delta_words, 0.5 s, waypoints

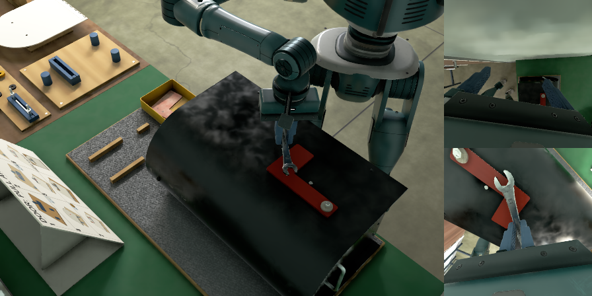R 129 789 693, 0 100 -1, -100 0 -4, 12. L 426 506 511, 27 94 -19, -87 15 -47, 110. Base. Camera 1106, 0 77 64, 100 0 0

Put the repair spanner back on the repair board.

R left 117 up 1 away 93 cw 36 close 12 L right 0
